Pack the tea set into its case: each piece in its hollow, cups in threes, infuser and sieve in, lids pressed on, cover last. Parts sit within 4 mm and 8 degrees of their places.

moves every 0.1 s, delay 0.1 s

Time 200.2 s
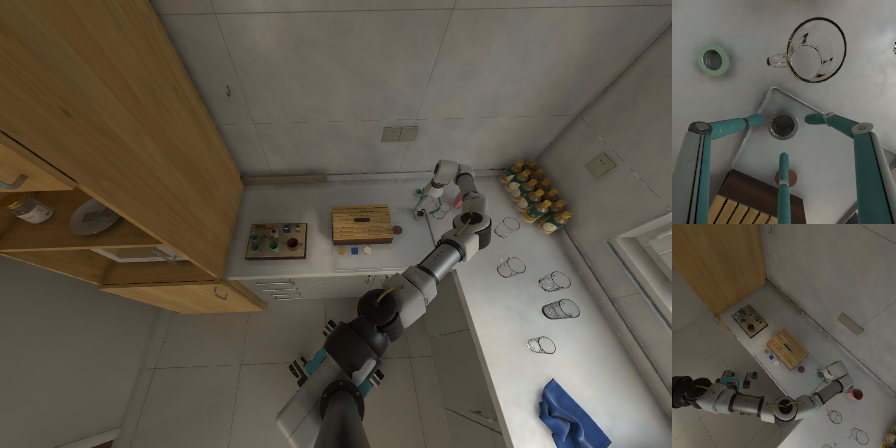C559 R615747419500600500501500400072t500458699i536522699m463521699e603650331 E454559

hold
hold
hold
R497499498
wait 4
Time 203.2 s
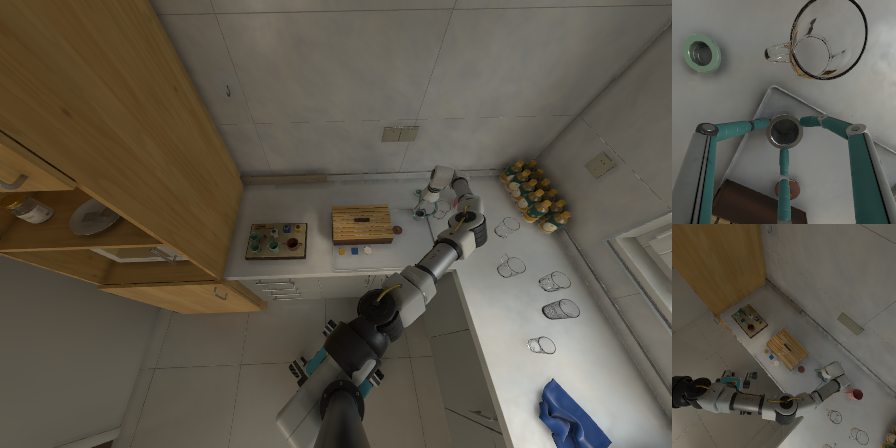C560 R614754419500600500501500400053t500468699i529517699m472517699e602651333 E454559

R497456497
R491444496
R482438493
R468441489e507488490
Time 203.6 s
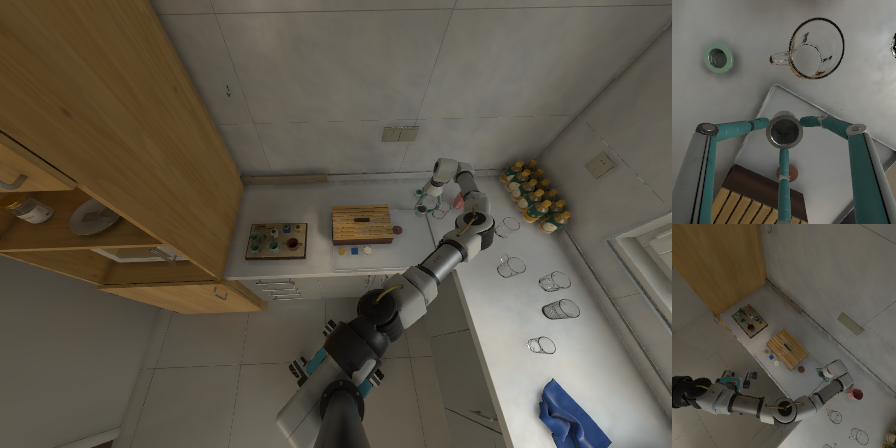C560 R612739418500600500501500400053t500468699i529517699m472517699e604647329 E454559

R454450486
R443464483
R436477481
R431488480
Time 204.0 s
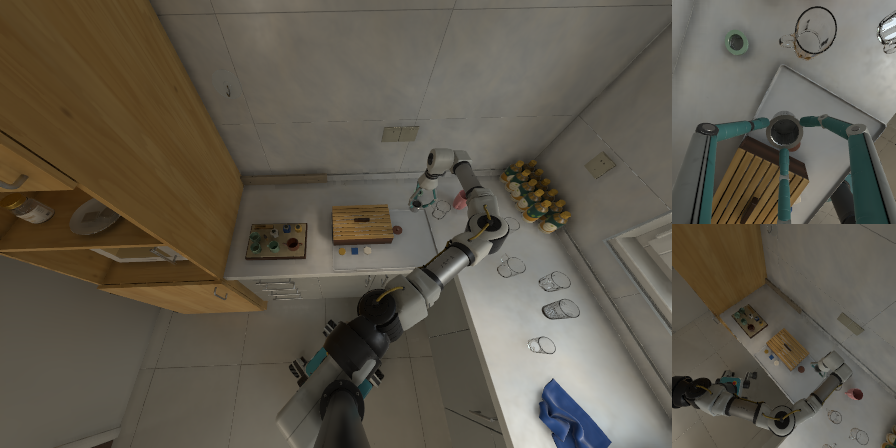C559 R596726414501600500501500400053t500468699i529517699m472517699e607642324 E454559

R429494479e498502504
R429498479
R428499479
R429500479
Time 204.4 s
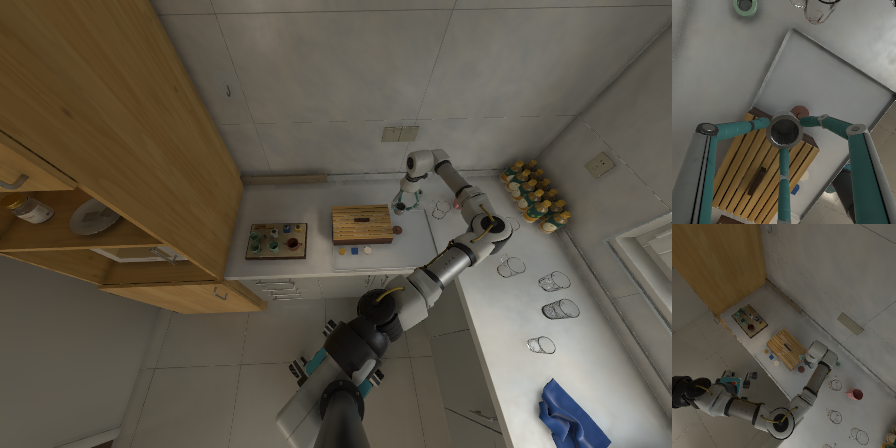C559 R574725408501600500501500400053t500468699i529517699m472517699e607642324 E454559

R428500479
R428500479
R429499479
R429499479
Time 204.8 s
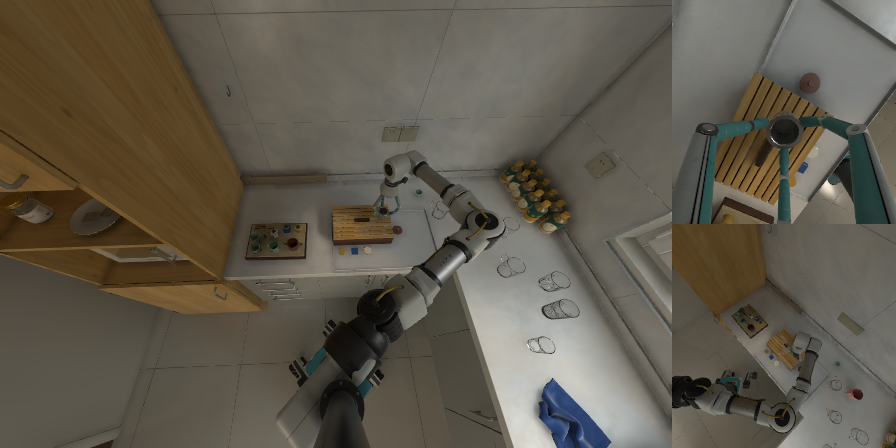C559 R551726402501600500501500400053t500468699i529517699m472517699e604644329 E454559

R429499479
R428500479
R428500479
R429500478
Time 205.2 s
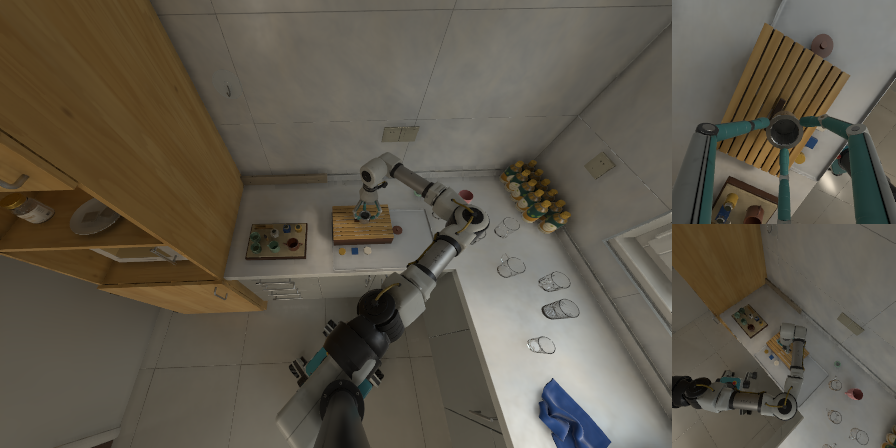C559 R529726396500600500501500400053t500468699i529517699m472517699e597649338 E454559

R429499478
R429499478
R429500479
R429500479e454523531
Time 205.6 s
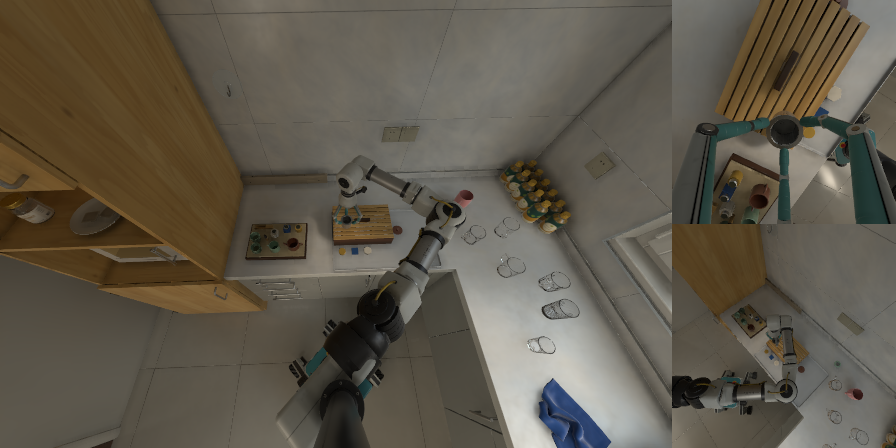C559 R507726389500600500501500400053t500468699i529517699m472517699e586658348 E454559

R429499479
R429499479
R429499479
R429500479
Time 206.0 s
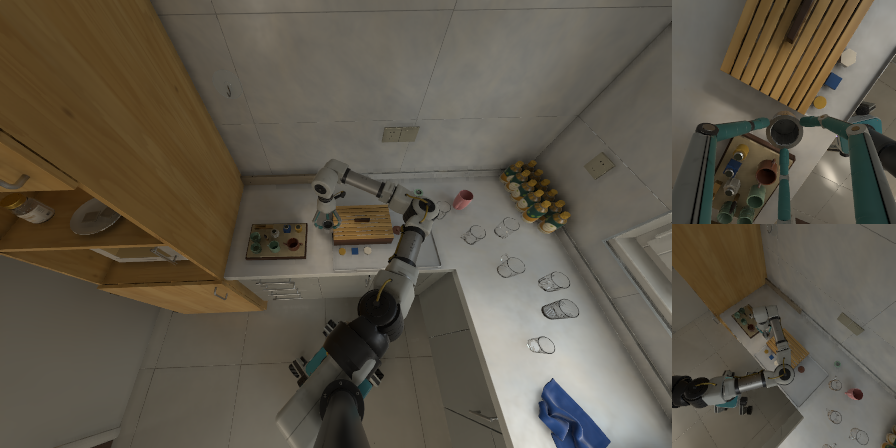C559 R485727383501600500501500400053t500468699i529517699m472517699e569665358 E454559

R429500479
R429502478
R429505478e438513513
R434511480e442513509
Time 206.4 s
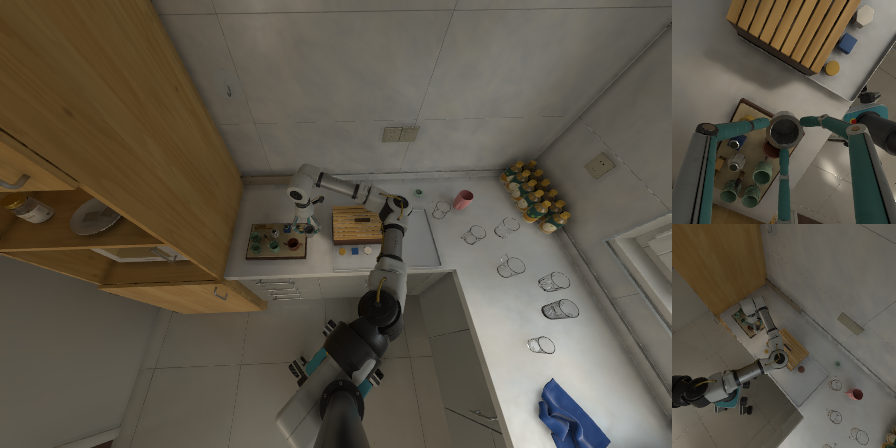C559 R463728377501600500501500400053t500468699i529517699m472517699e549670364 E454559

R442519482e449512505
R456524486
R472526490
R486521494
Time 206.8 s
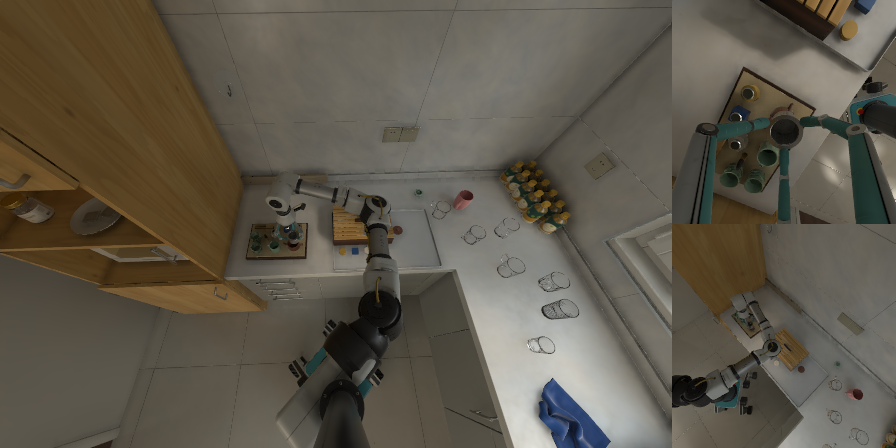C559 R448735373501600500501500400053t500468699i529517699m472517699e535674365 E454559

R494513497
hold
hold
hold
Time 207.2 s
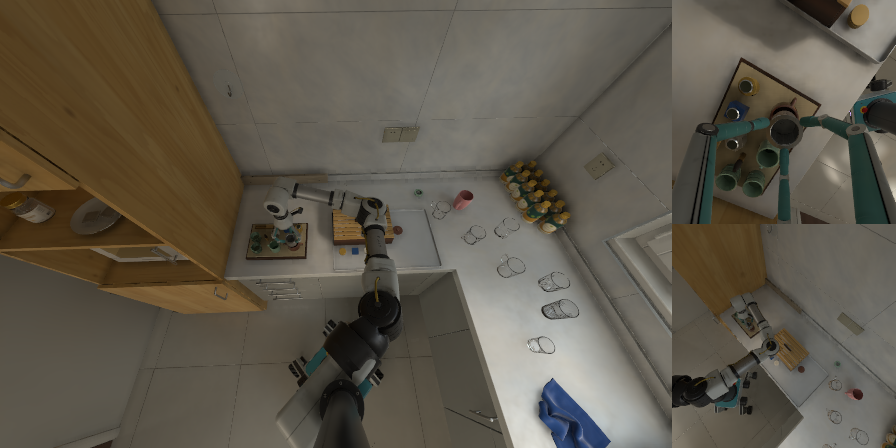C559 R446738373500600500501500400053t500468699i529517699m472517699e534676365 E454559

hold
Rt500506499i489495497
hold
R501499498
R502499499
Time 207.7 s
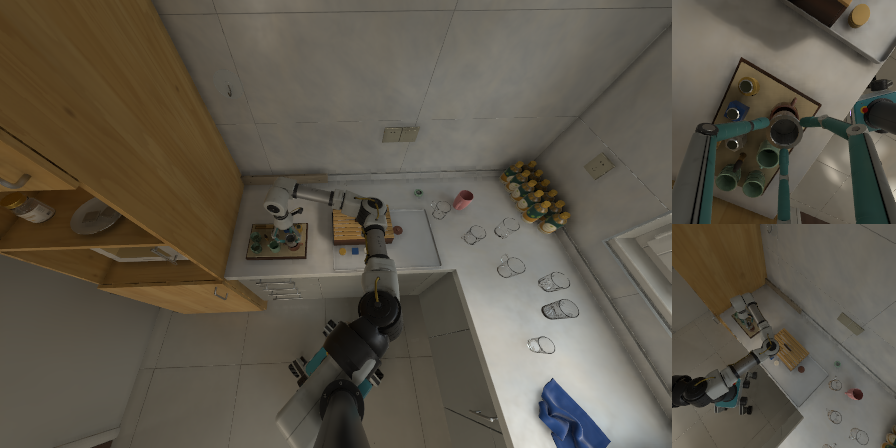C559 R446739373500600500501500400053t500468699i528517699m471516699e534676365 E454559

hold
R501498499
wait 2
R501500499t500507499i491494498m510495498
R502503500
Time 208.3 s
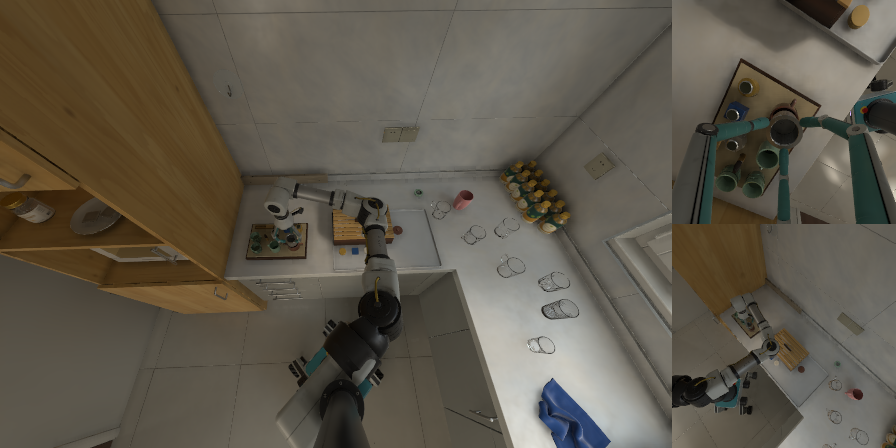C559 R446739373500600500501500400053t500468699i528517699m471516699e534676365 E454559

R502504500
R501505499
R500510499
R500516498
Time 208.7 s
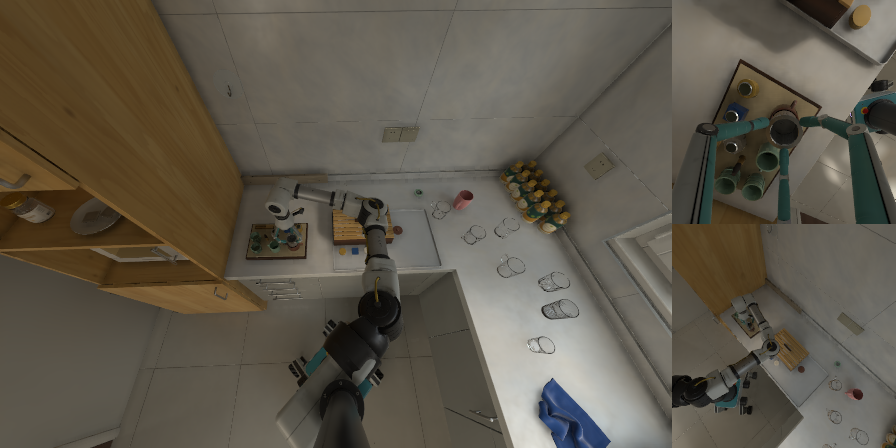C559 R447740373500600500501500400053t500468699i529517699m472517699e535676365 E454559

R500522498
R500524498
R500522498
R500518499
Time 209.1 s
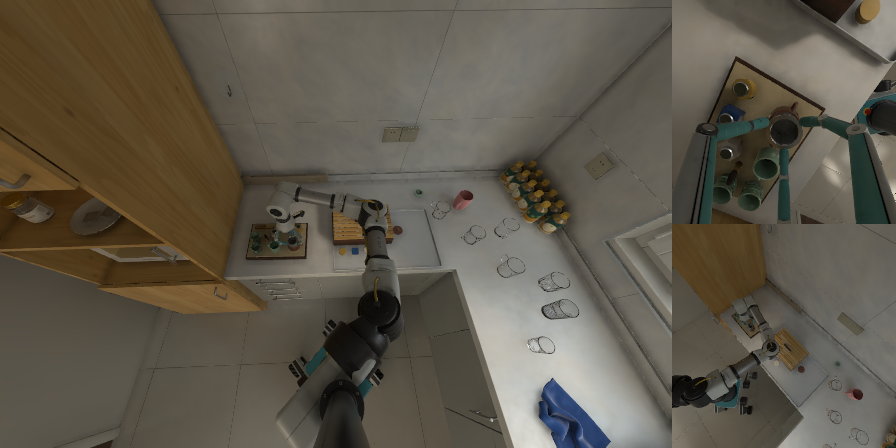C559 R447747373500600500501500400053t500468699i529517699m472517699e535679364 E454559

R500511499
hold
hold
hold
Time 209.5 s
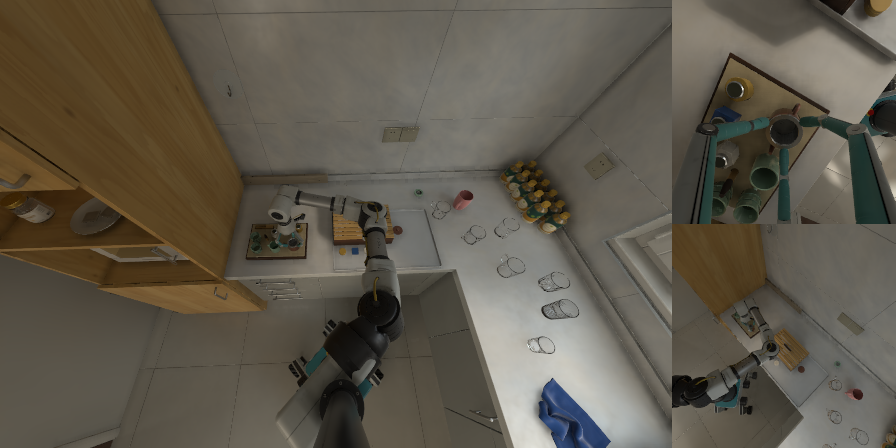C559 R446751373500600500501500400053t500468699i529517699m472517699e535680364 E454559

Rt500504499i495498499m505497499
Rt500501500i500500501m500500501
Rt500499500i501500500m499501500
Rt500498500i501500500m499501500
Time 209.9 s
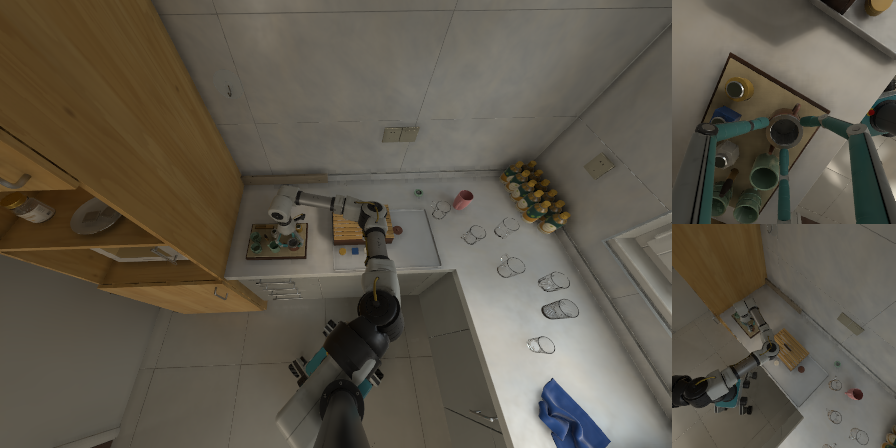C559 R446751373500600500501500400055t500467699i530518700m470517700e535680364 E454559

Rt500497500i501501499m498501499
Rt500497500i502502500m498501500
Rt500493500i506503500m494503500
Ri504502500m495502500
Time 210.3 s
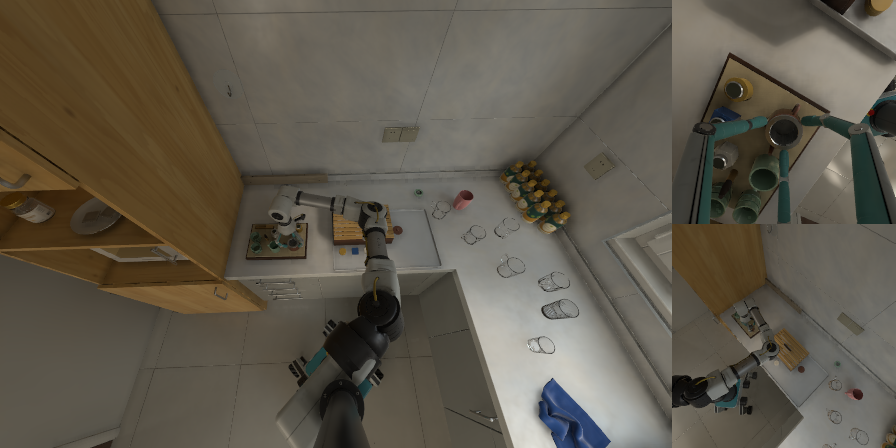C559 R447751373500600500501500400063t500462699i533519699m467519699e535680364 E454559

Ri503501500m497502500
hold
R500492499
R500482499
R500474499
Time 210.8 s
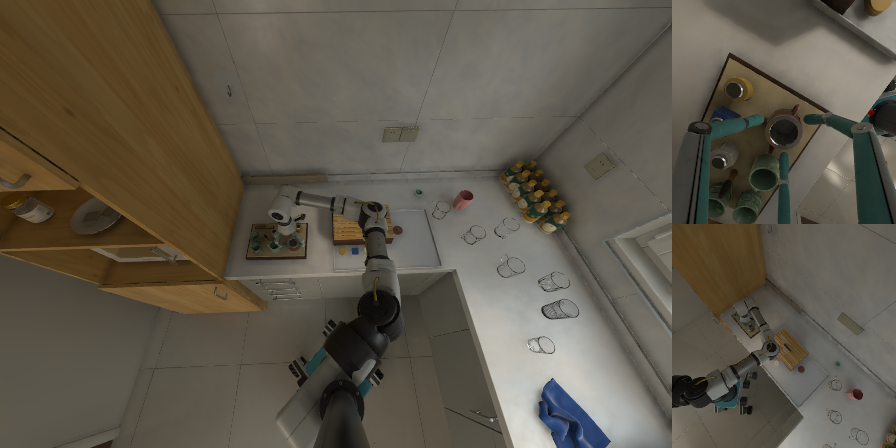C559 R447751373500600500501500400070t500458699i535520699m464521699e535680364 E454559

R500470498
R500474498
hold
hold
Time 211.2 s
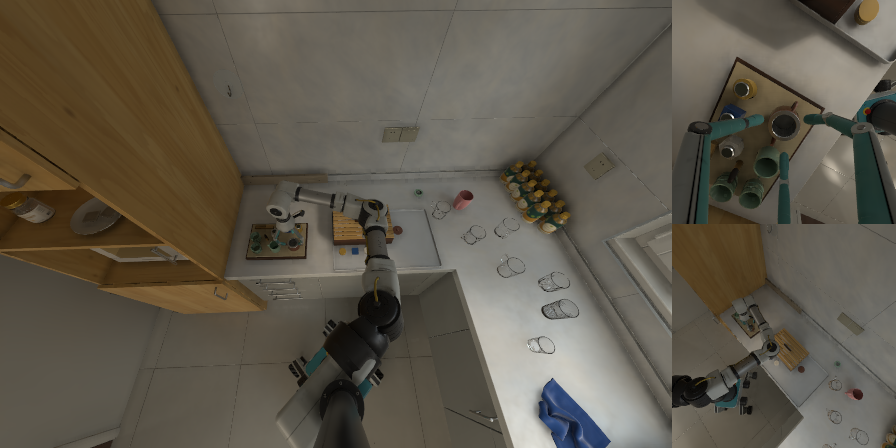C559 R447742373500600500501500400070t500458699i535520699m464521699e535677365 E454559

R500496499
hold
hold
hold
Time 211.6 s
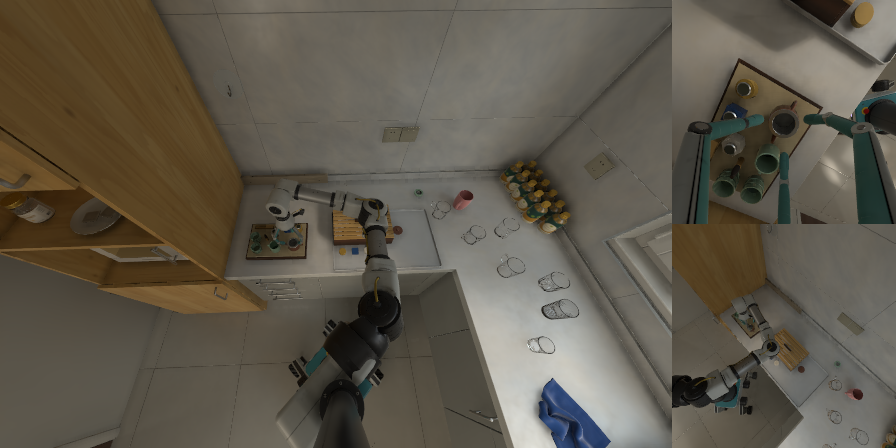C559 R447741373500600500501500400070t500458699i535520699m464521699e535677365 E454559

B498497501
B494489505
R501499499 B487477511
B480466517
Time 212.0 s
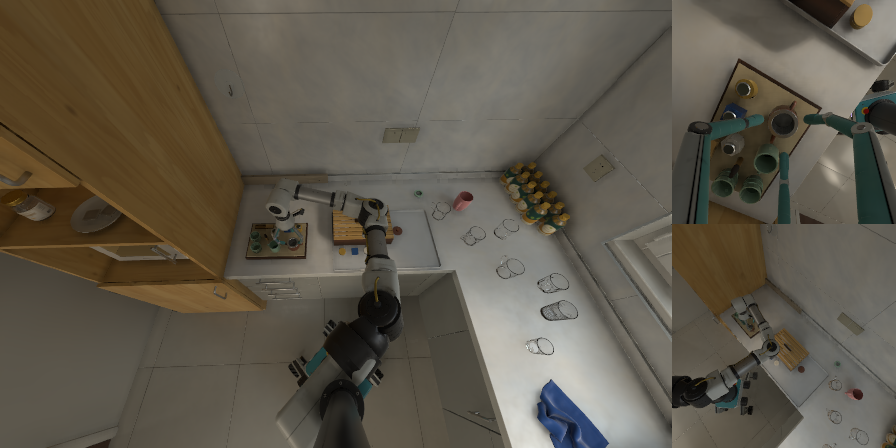C559 R449741374501600500501500400070t500458699i535520699m464521699e538677367 E454559

B475456521
B471450524
B469446527
B468445528
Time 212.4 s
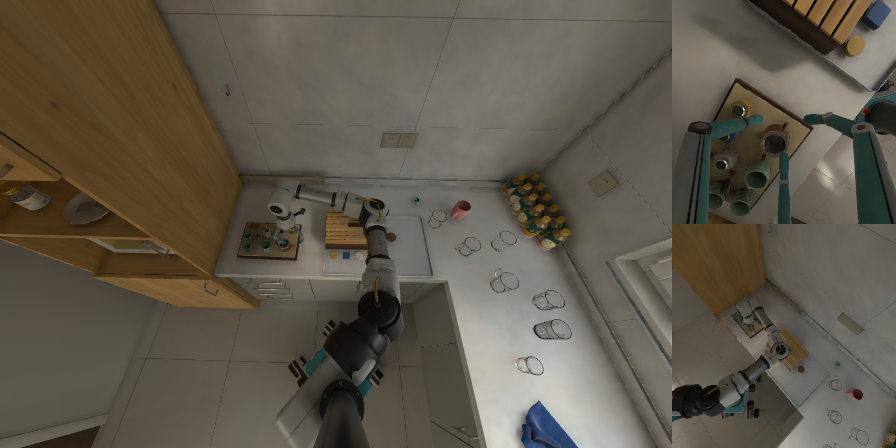C559 R448741375500600500501500400070t500458699i535520699m464521699e537677366 E454559

B469447526
B471452524
B475458521
B481467517
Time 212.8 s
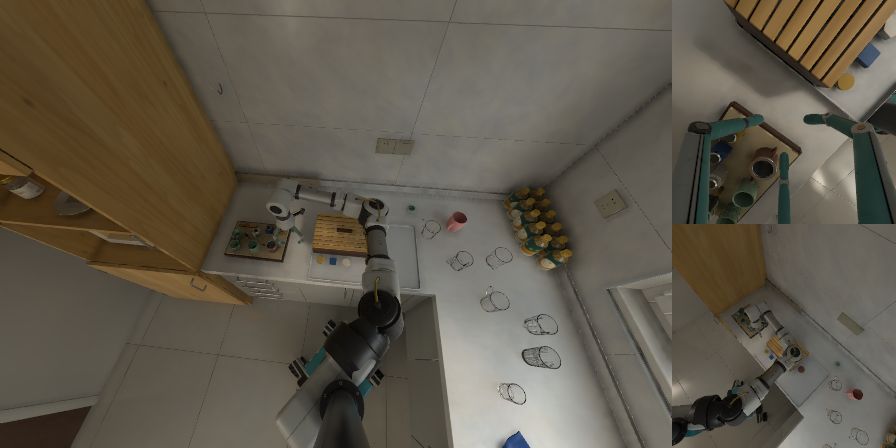C560 R446741373500600500501500400070t500458699i535520699m464521699e533677364 E454559

B487478511
B494490505
hold
hold
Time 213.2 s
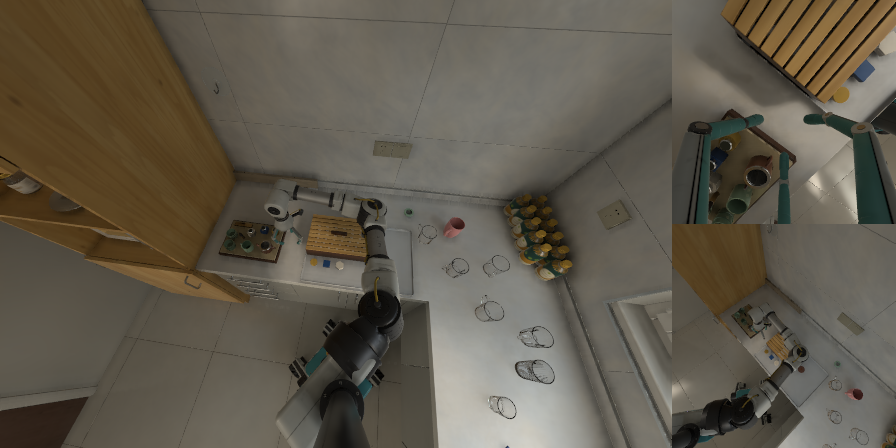C560 R444741371500600500501500400070t500458699i535520699m464521699e531677363 E454559

hold
hold
hold
hold
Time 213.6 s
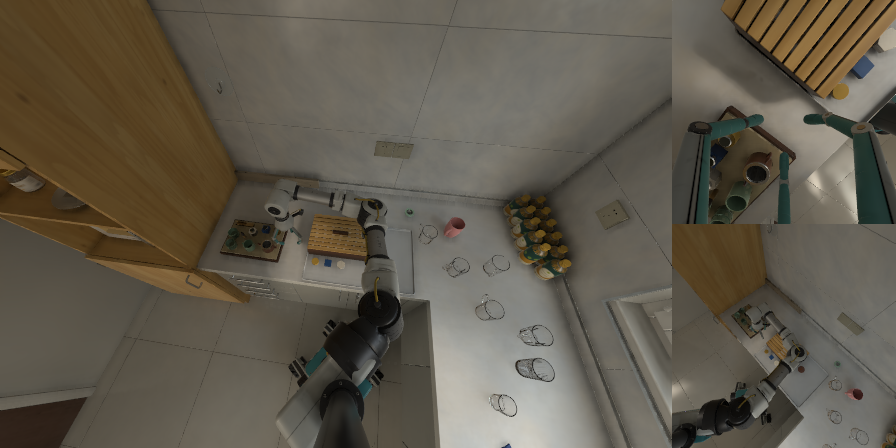C559 R447741373500600500501500400070t500458699i535520699m464521699e535677365 E454559

hold
hold
hold
R508489501t500501500i500500501m501499500
R519480505t500504500i495498500m505497500
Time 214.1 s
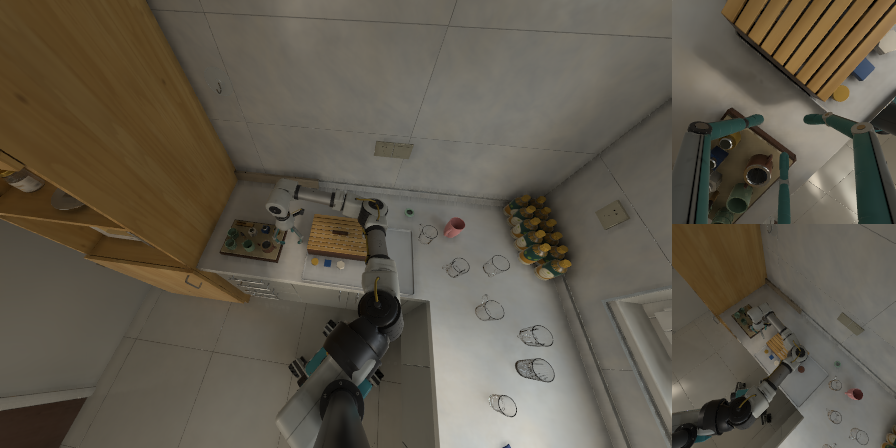C559 R447741373500600500501500400070t500458699i536520699m464521699e535677365 E454559

R537478511t500501500i499500500m501499500
R553482516
R564490519m498501500
R569495521
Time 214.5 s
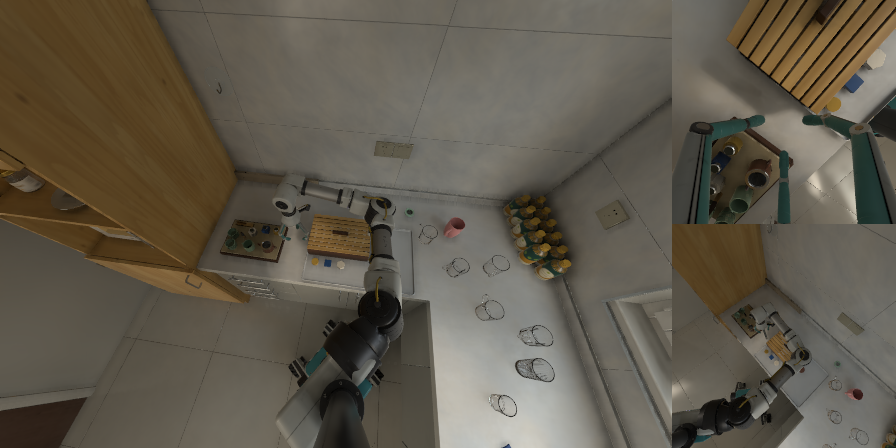C559 R458736377500600500501500400067t500460699i534520699m466520699e549673364 E454559

R571498522
R572499522
R572499522
R572499522
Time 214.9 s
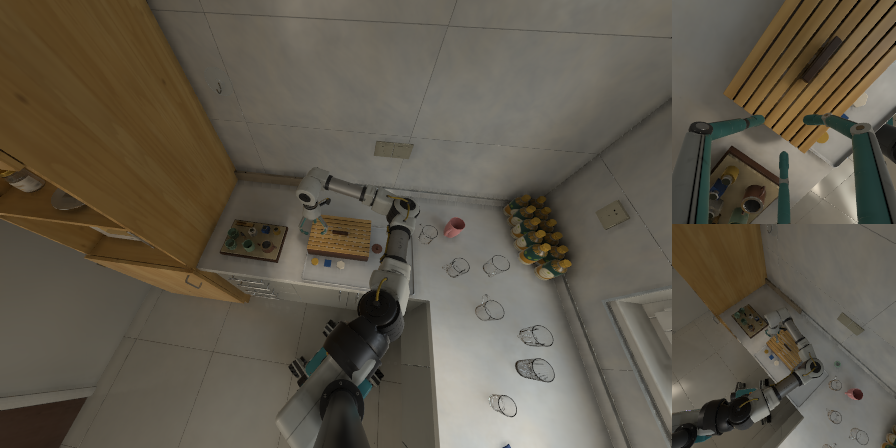C559 R480735384500600500501500400067t500460699i534520699m465520699e568667358 E454559

R571499522
R571499522
R572499522
R572499522
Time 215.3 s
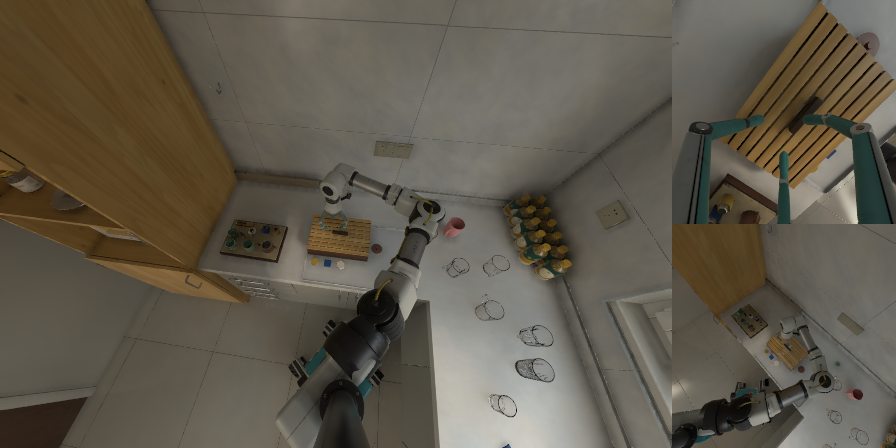C559 R502736392500600500501500400067t500460699i534520699m465520699e584660350 E454559

R572499522
R572499522
R572498523
R572499522
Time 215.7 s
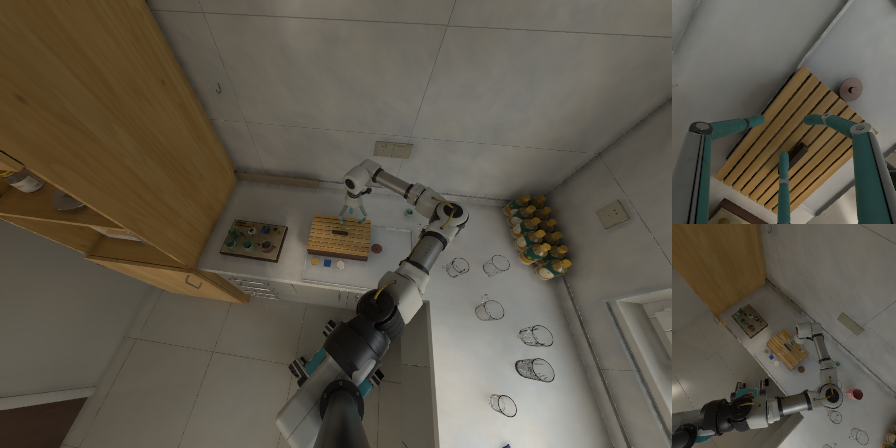C559 R525736399500600500501500400067t500460699i534520699m465520699e594652341 E454559

R571499522e520484479
R572499522e517488481
R572499522
R572499522
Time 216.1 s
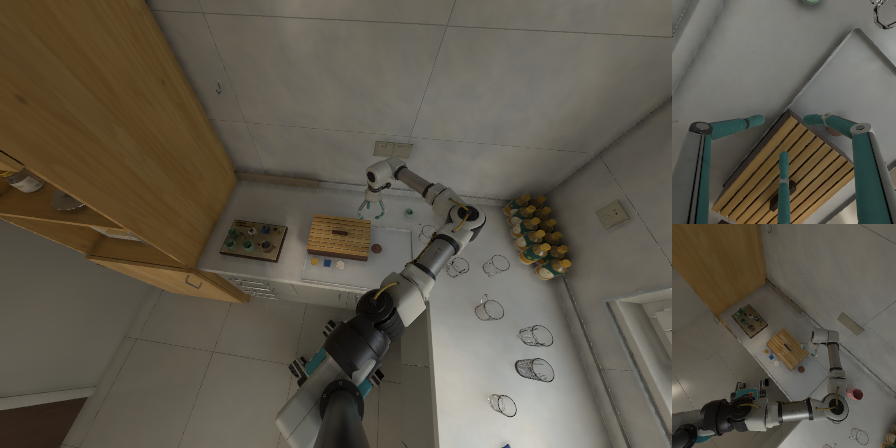C559 R547736407500600500501500400067t500460699i534520699m465520699e600647335 E454559

R572499522
R572499522
R572499522
R571501522
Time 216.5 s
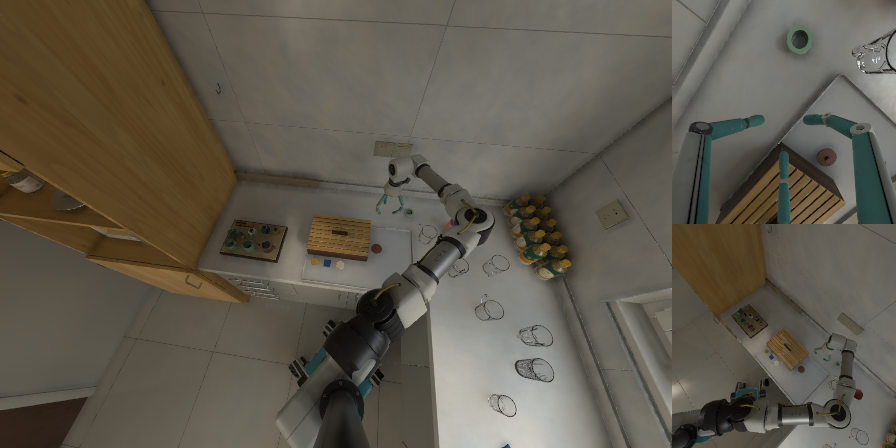C559 R570737414500600499501499400067t500460699i534520699m465520699e602645332 E454559

R571505522
R569513521
R561525518
R552536515
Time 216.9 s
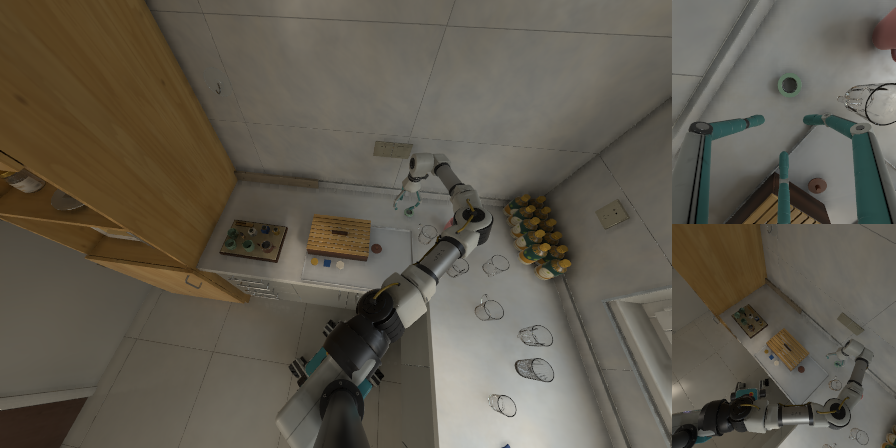C559 R592739422499600499501499400067t500460699i534520699m465520699e600647335 E454559

R536539510
R522536505
R510524501
R503512500
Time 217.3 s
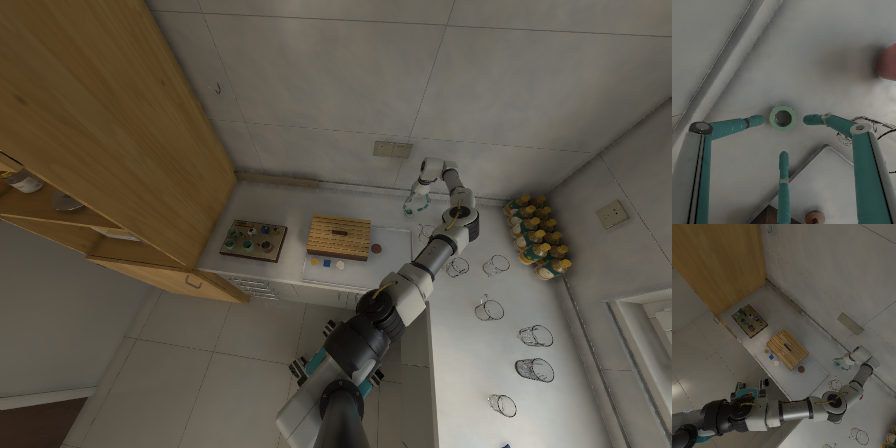C560 R603752425500600499501499400067t500460699i534520699m465520699e596653339 E454559

hold
R500500498
hold
hold
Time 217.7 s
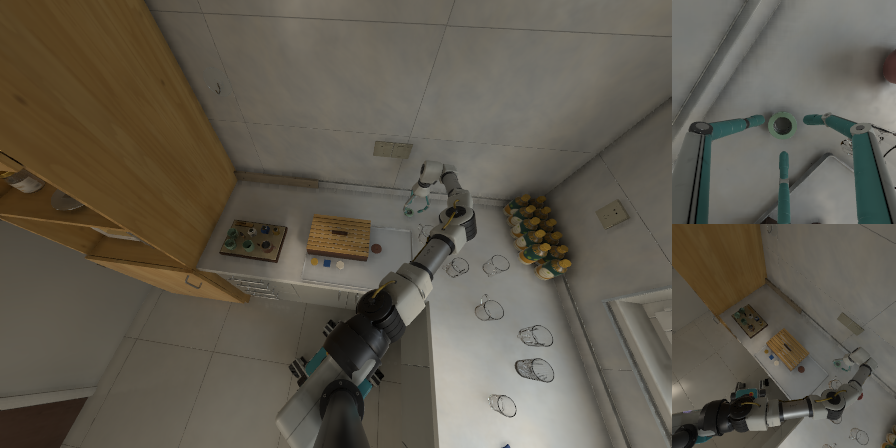C560 R604754426500600500501500400067t500460699i534520699m465520699e596653339 E454559

R498509498t500502500i499499500m501500500
R496520498t500504500i495497500m505497500
R496526498t500501500i499499500m501500500
R496524499
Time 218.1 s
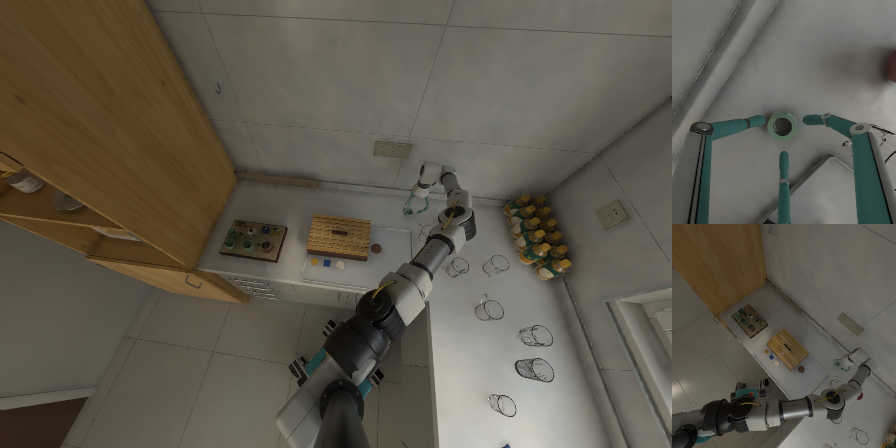C559 R603758426500600500501500400061t500462699i532518699m468519699e595655340 E454559

R498515498i502501500m498501500
hold
hold
hold
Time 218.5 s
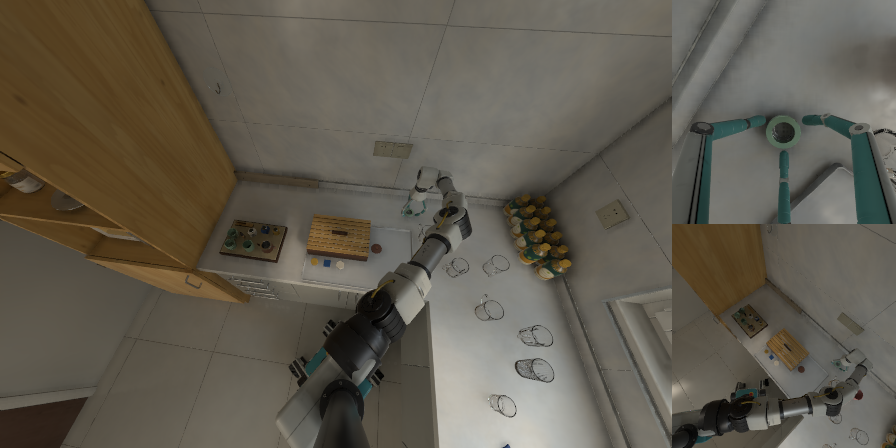C560 R603763426500600500501500400064t500461699i533519699m467519699e594657341 E454559

hold
Rt500504500i496498500m504498500
hold
Rt500505500i496498500m504498500
Rt500504500i496498500m504497500
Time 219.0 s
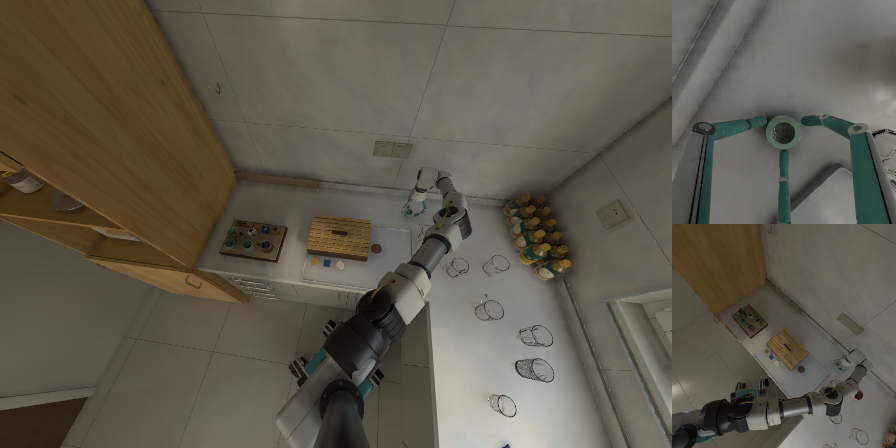C560 R603763426500600500501500400057t500465699i530517699m470518699e594657341 E454559

Rt500504500i496498500m504497500
Rt500504500i496498500m504497500
Rt500502500i498498500m503498500
Rt500507499i491495498m509495498
Rt500512497i484491495m516491495
Rt500514496i482490494m518489494
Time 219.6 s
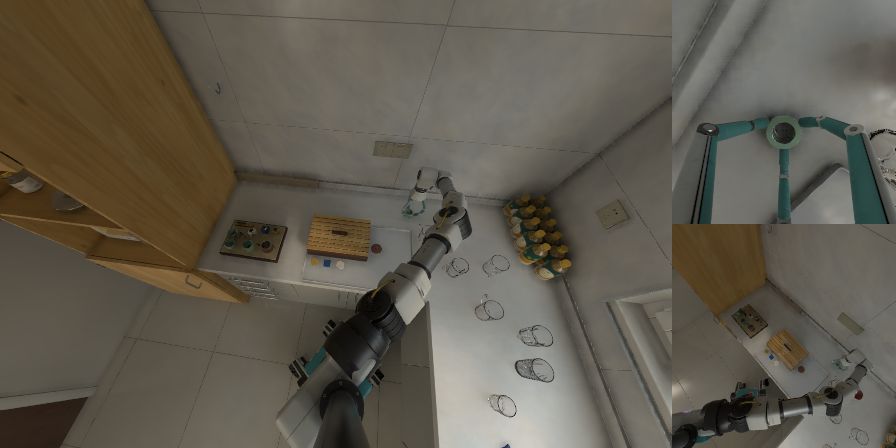C560 R603763426500600500501500400049t500469699i526516699m473516699e594657341 E454559

R499493498i483490495
R499484498
R498469498i484490496
R497452497m517489495
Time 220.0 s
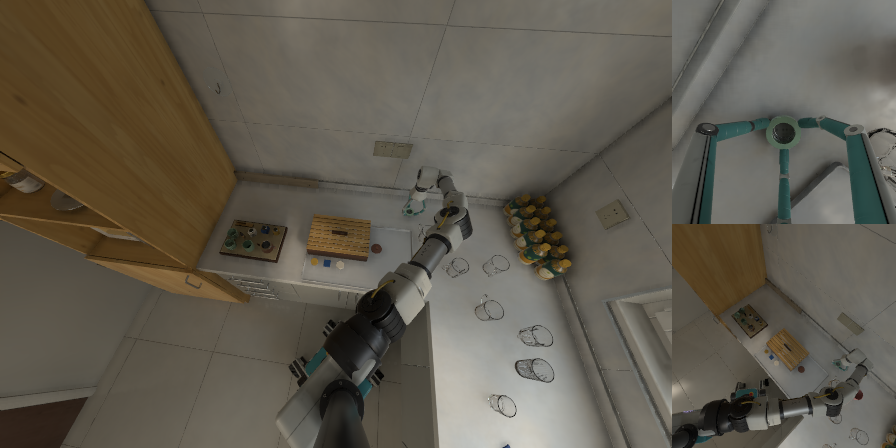C560 R603760426500600500501500400049t500469699i526516699m474516699e595655340 E454559

R490441494
R479435492e511486488
R465440488e511488487
R450451485
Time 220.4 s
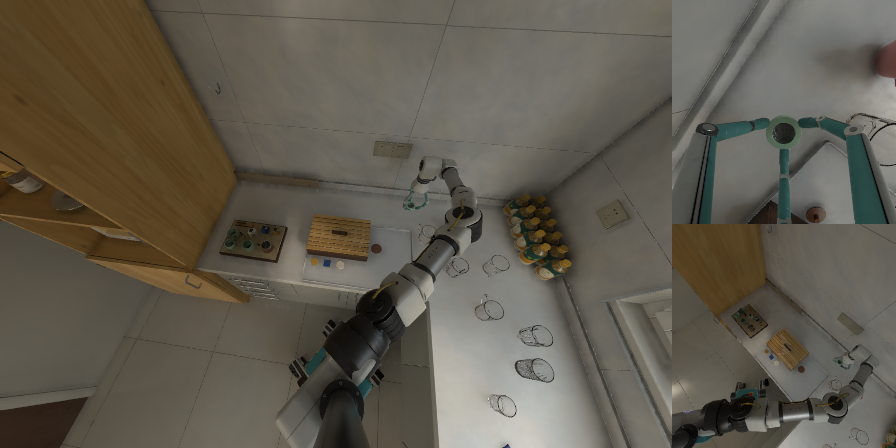C560 R597741424500600500501500400049t500469699i526516699m474516699e599648335 E454559

R440465482
R432479481
R428489480
R426495480
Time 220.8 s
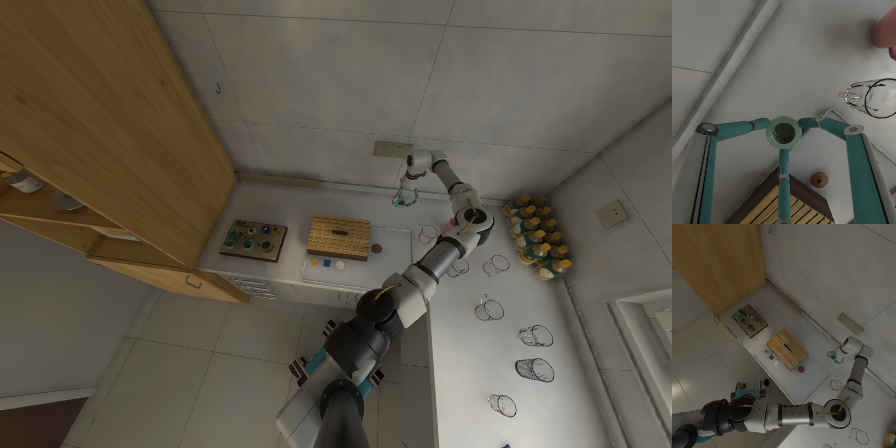C559 R578733419501600500501500400049t500469699i526516699m474516699e601646333 E454559

R425497479
R425498479
R426498479
R425499479
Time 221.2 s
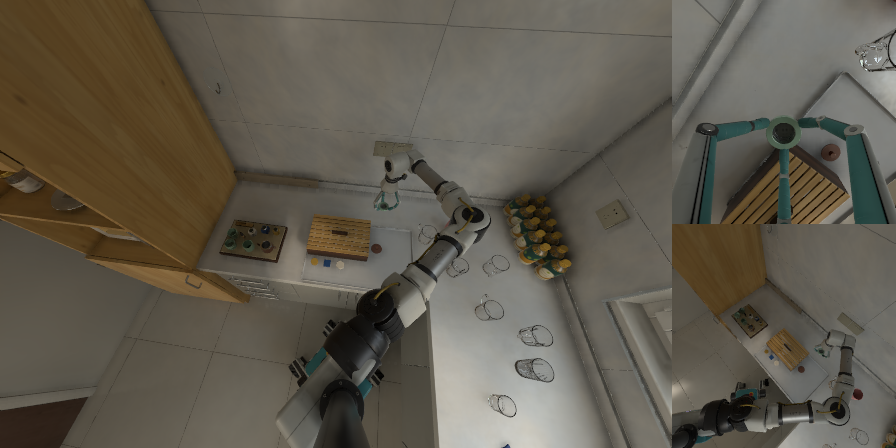C559 R554733413501600500501500400049t500469699i526516699m474516699e599647336 E454559

R426499479500500501500
R425499479
R426499479
R426498479
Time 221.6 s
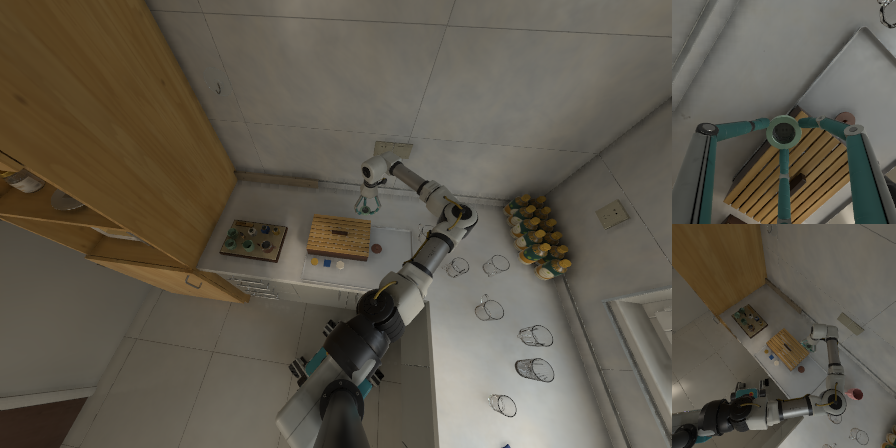C559 R531733407500600500501500400049t500469699i526516699m474516699e593653343 E454559

R425498479
R425498479i484489495
R425498479e459524527
R426499479e454522527
